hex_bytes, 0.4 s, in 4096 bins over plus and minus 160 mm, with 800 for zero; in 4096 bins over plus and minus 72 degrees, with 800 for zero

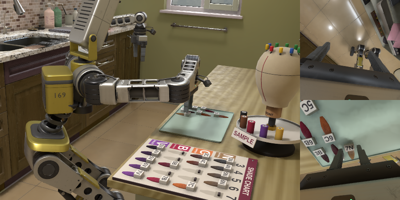R 197 527 1546, 0 100 0, -40 0 -92, 39. L -40 388 1954, 0 100 0, 35 0 -94, 110. Base. Camera 568, 2 31 95, 100 -5 0

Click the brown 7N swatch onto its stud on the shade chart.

8047F78317FA800802A4C800800800800800800000800800800
